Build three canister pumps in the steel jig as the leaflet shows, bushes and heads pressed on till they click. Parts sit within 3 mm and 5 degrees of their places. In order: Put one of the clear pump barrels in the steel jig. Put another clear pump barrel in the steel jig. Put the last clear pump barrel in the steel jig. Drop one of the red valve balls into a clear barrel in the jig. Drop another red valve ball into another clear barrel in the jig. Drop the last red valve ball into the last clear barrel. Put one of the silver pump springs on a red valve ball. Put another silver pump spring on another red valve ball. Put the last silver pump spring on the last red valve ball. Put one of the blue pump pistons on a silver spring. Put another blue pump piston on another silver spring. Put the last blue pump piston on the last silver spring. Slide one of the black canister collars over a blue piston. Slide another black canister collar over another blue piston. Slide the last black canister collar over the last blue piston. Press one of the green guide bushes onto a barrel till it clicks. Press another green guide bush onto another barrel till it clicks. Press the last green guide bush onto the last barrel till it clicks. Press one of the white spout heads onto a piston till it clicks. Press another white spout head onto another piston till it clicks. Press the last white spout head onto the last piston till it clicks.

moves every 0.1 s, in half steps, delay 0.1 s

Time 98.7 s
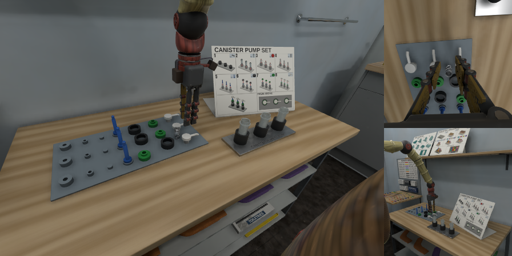C535 R498578376500600500549500413035e520421322

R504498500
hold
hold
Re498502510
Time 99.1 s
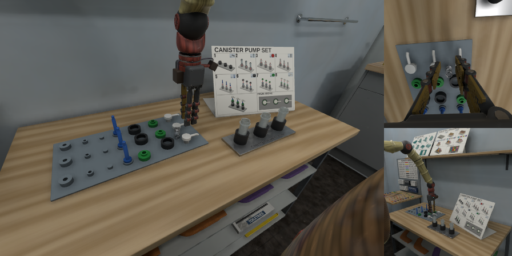C535 R498578376500600500549500413035e521421322

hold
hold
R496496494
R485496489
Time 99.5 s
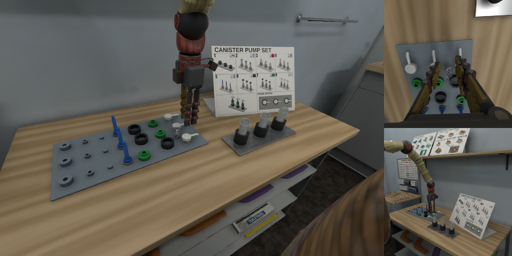C535 R498578376500600500549500413035e520420322

R471496481
R465496476
R469496480
R480498485
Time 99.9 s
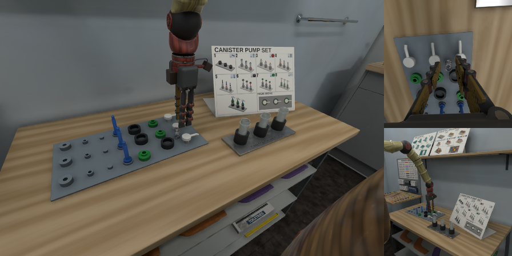C535 R492578372500600500549500413035e516420320

R492498492
hold
R503496499
hold
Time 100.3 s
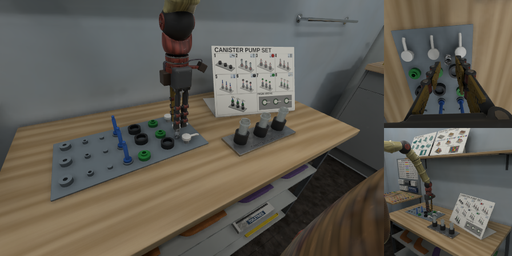C535 R490578371500600500549500413035e515420319

hold
hold
hold
R503494497
hold
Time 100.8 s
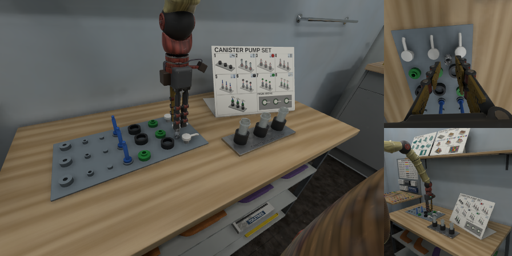C535 R490578371500600500549500413035e515420319

hold
hold
hold
R503512499
R503526499
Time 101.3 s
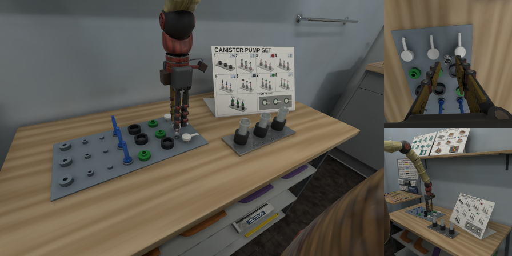C535 R490578371500600500549500413035e515420320

R503534499
R502528501
R503516497
hold
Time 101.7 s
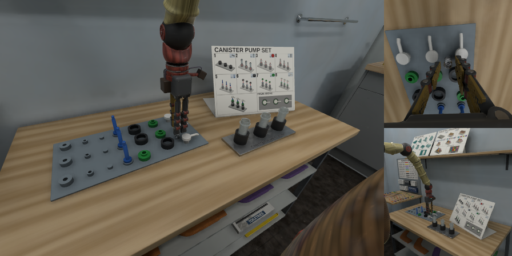C535 R490585371500600500549500413035e514426322

hold
R503496499502500501482
hold
R503496499500500500500
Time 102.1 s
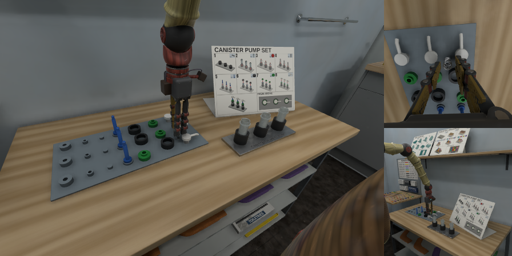C535 R490585371500600501549501413035e514425321

hold
hold
hold
hold
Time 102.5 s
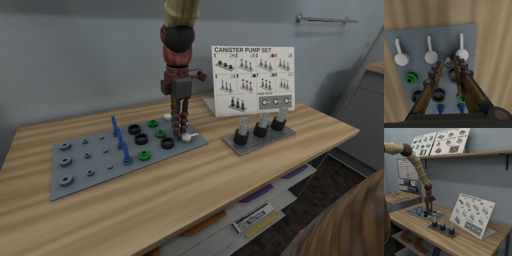C535 R490585371500600500549500413020e514425321

hold
hold
R503484499
R503468499
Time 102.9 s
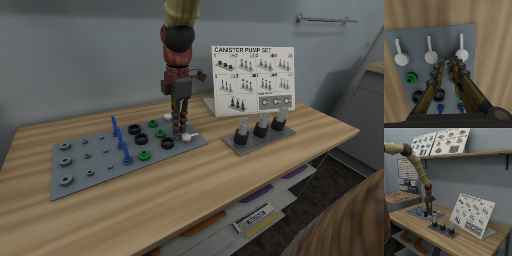C535 R490585371500600500549500413019e514425321

R511446500
R525432502
R554436511
R582450516
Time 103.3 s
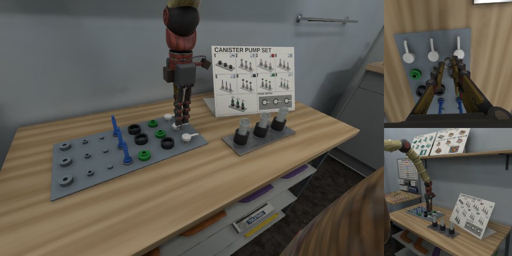C535 R495573372500600501549501413019e519415318

R600466520
R606474522
R609480521
R607480520
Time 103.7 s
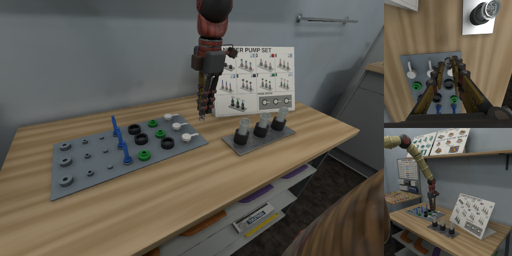C535 R517567377499600500549500413019e533410320

R606476522
R608476523
R609478521
R607480520
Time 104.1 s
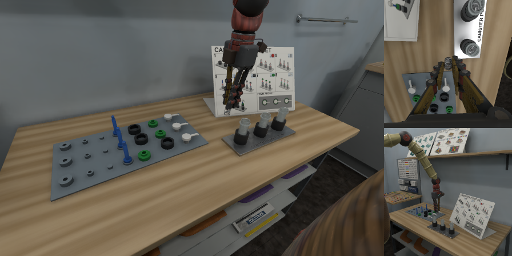C535 R542563383499600500549501413019e546408321

R607478520
R607478520
R606476522
R604476521
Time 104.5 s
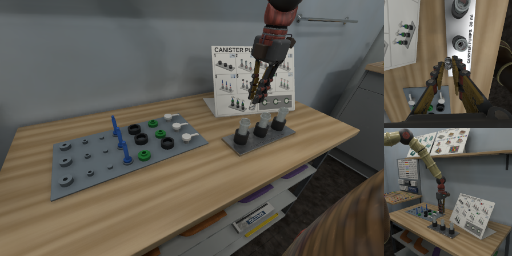C535 R561559387499600500549501413019e559407322

R605478520
R603480519
R596480520
R582486516
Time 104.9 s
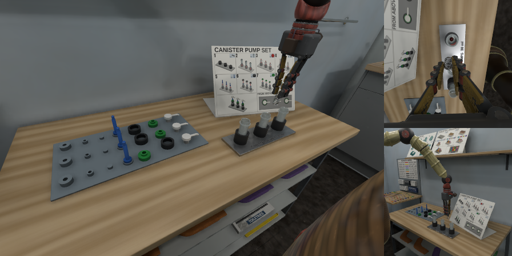C535 R583556392499600500549501413019e571408322

R553502508
R524514504
R505514498
hold
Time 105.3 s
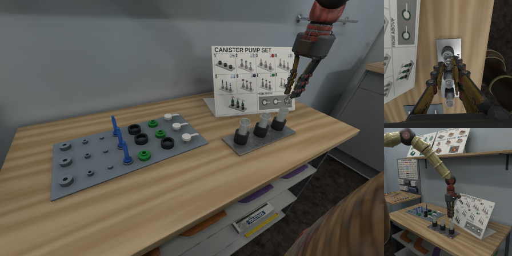C535 R591558394500600500549500413019e576411324

hold
hold
hold
hold
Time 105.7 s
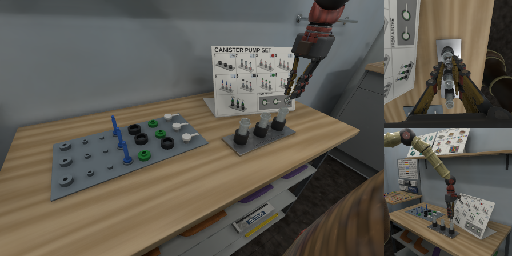C535 R591558394500600500549500413019e576411323

R496496498
R495496498
hold
hold
hold
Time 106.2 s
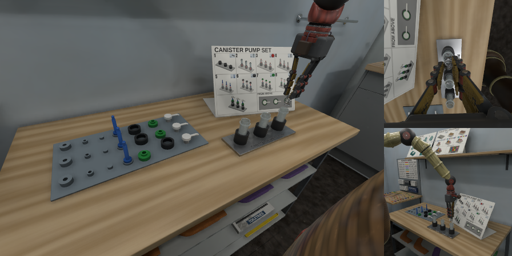C535 R590558394500600500549500413019e575411324

R498504499
R496514498
R497524497
R497526497
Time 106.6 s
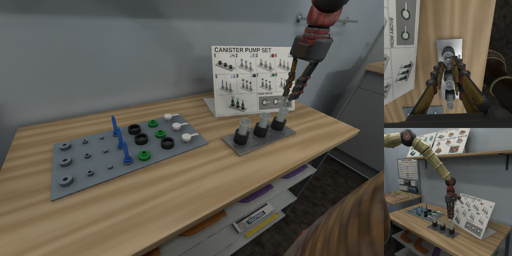C535 R590562394500600500549500413019e575413325

R499530497
R499530497
R500528496
R499520497500500500516
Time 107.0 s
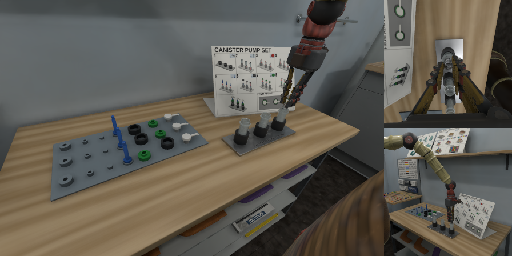C535 R590568394500600500549500413019e576418327

hold
R497500497
hold
hold
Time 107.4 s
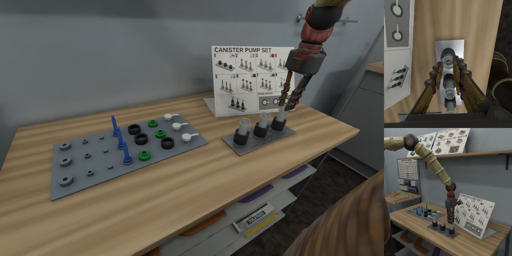C535 R590570394500600500549500413030e576419328

hold
hold
hold
R495484496
R486474492501500498491
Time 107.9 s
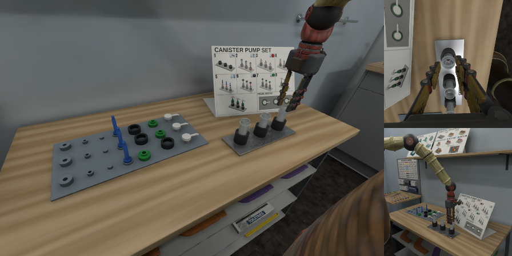C535 R590569394500600500549500413035e576418327

R456476481
R425488467500500500500
R404496460
R396498459
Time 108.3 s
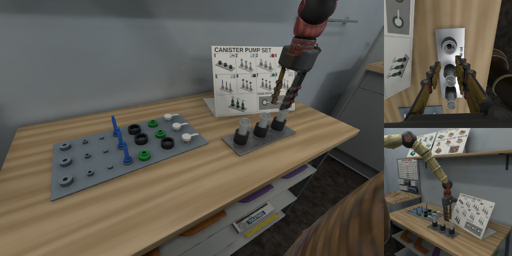C535 R574566388501600500549500413026e568413325

R395500456
R395500456
R397500457
R395500456
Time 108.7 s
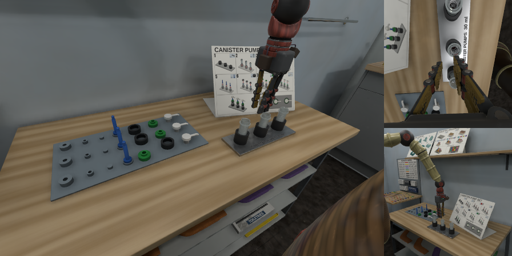C535 R555567380501600500549500413026e555409322

R395500456
R392498457
R395500456
R395500456
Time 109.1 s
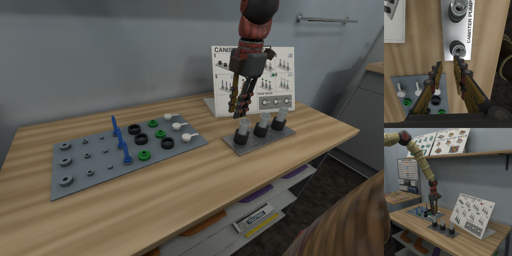C535 R530568370501600500549500413026e541407318

R395500456
R396500459
R397500457
R397500457
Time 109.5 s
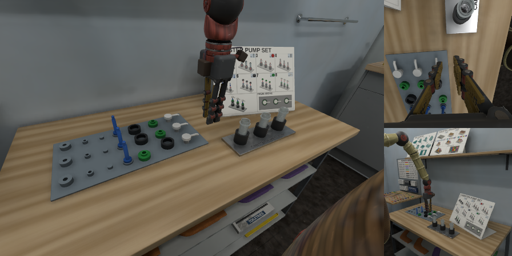C535 R510568362501600500549500413026e527406314

R397500457
R396500459
R396498459
R397498457
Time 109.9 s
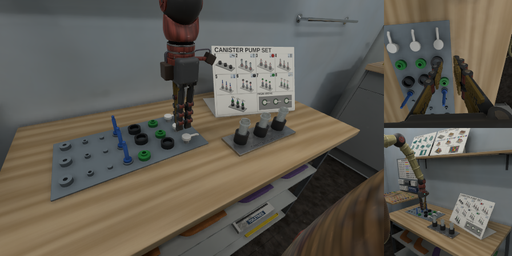C535 R488569353501600500549500413026e513407308

R397500457
R398500460
R401500461
R411498463
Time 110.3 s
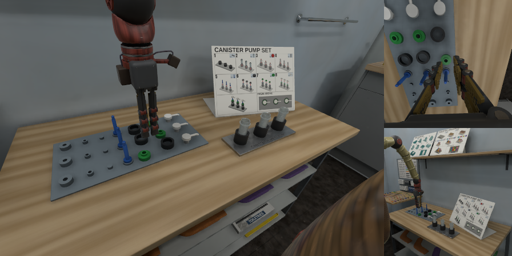C535 R464569343501600500549500413026e501409302

R433496473
R457496483
R484498493
hold
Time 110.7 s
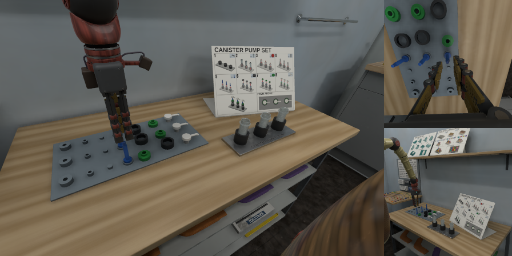C535 R456570340501600500549500413026e495411299

hold
R503496499
hold
hold
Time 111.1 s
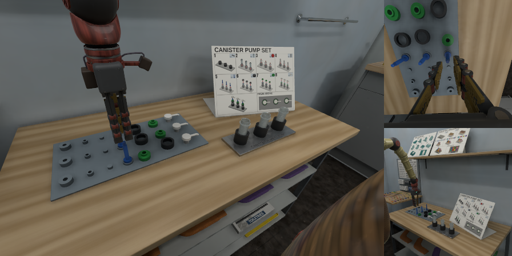C535 R456570340500600500549500413026e495411299

hold
R505496498
hold
hold
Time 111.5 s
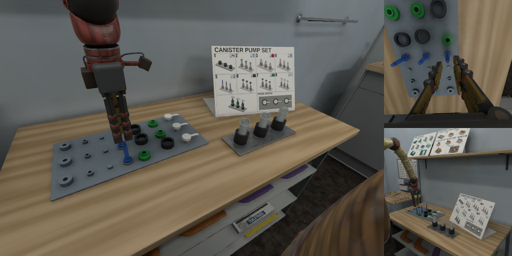C535 R456569340500600500549500413026e495411299

hold
R503510499
R502524501
R502538501
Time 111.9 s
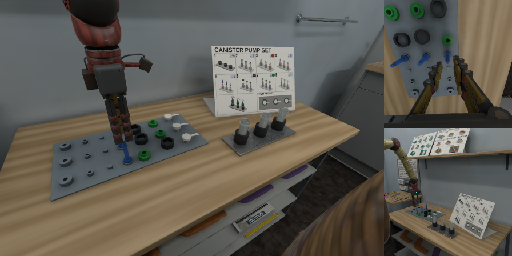C535 R456572340501600500549500413026e494413300

R502542501
R503538497
R503528497
R503512499
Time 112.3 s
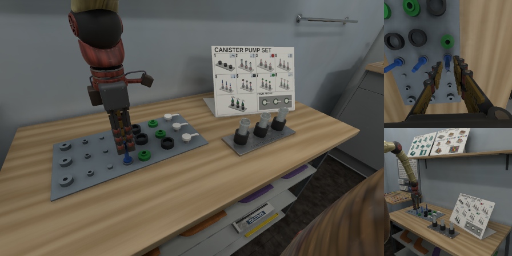C535 R456581340501600500549499413026e492419302

R503502499
hold
R503496499502500501482
hold
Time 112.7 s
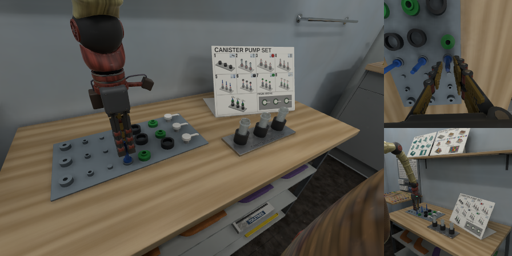C535 R456581340500600500549500413026e492420302

hold
hold
hold
hold
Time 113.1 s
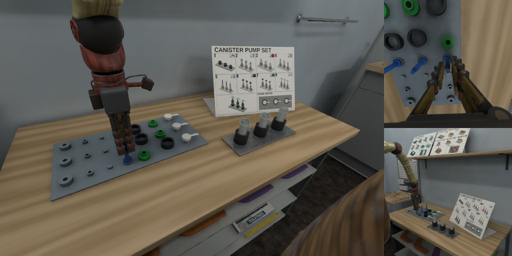C535 R456581340500600501549500413010e492420302

hold
hold
R501494498
R501484498
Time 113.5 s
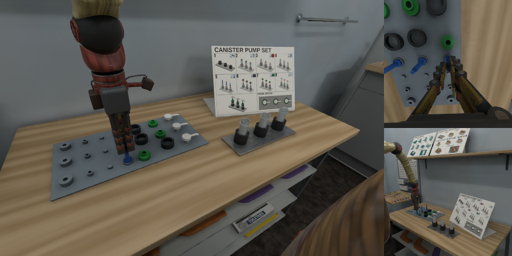C535 R456581340500600501549500413009e492420302

R504468500
R516446503
R532432507
R558438517
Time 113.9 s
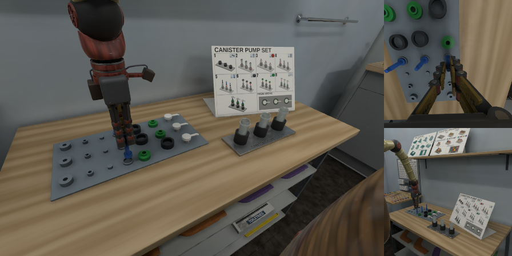C535 R459572341500600501549501413009e496412300

R585456524
R601472529
R604478532
R605480530
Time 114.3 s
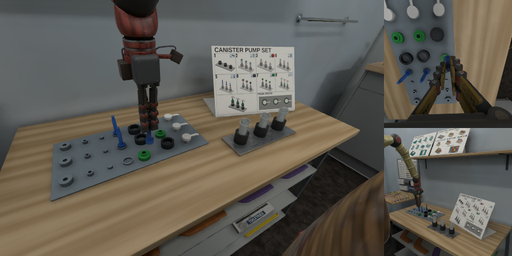C535 R478565347499600501549501413009e509405303

R605480530
R605480529
R605480530
R606480531
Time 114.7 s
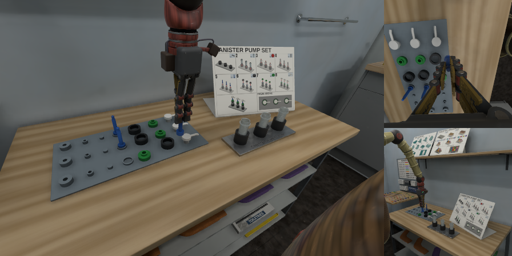C535 R499561354499600500549501413009e522400307

R606480531
R606480531
R606480533
R604480532
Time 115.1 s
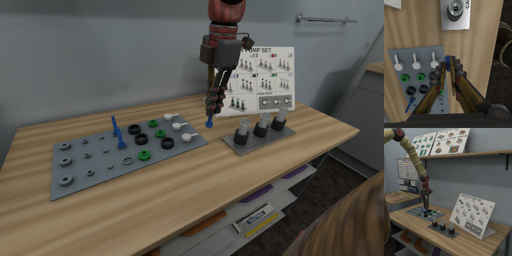C535 R521558361499600500549501413009e536397309

R605480530
R601480529
R591482527
R568486519
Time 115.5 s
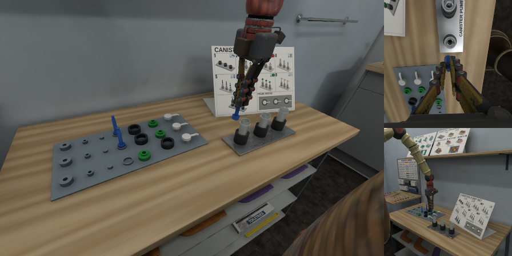C535 R541554367499600500549501413009e548396311

R543492512
R519494506
hold
R499496497
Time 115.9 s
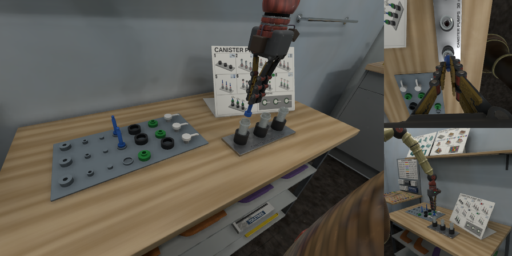C535 R547553370500600500549501413009e551396311

hold
hold
hold
R501510498
R501524498
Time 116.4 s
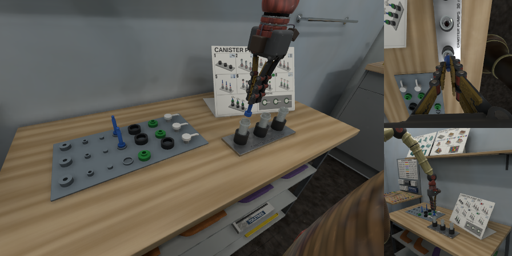C535 R547554369500600501549501413009e551396312

R501532498
R500530500
R501528498
R500524496500500500517
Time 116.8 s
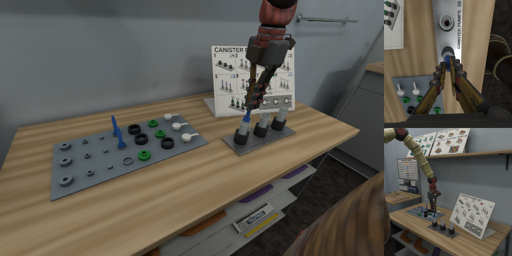C535 R547561370500600500549500413009e551401315

R500514496
hold
hold
hold
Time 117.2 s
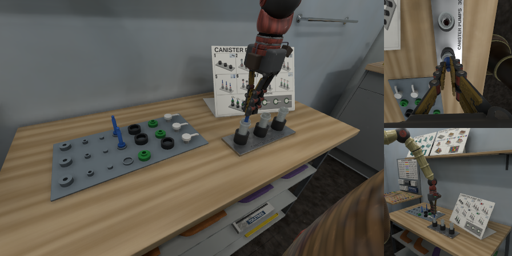C535 R547564369500600500549500413010e551403316

hold
hold
hold
hold
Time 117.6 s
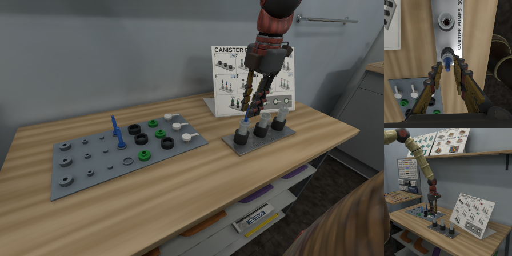C535 R547564369500600500549500413026e551403316

hold
R501482498
R501466498
R496444498
R488436493
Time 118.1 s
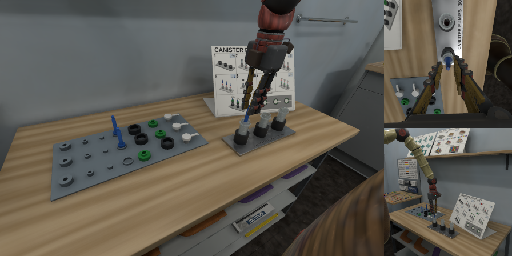C535 R547558369500600500549500413026e551399313

R464450493
R439478491
R413504488
R398514488
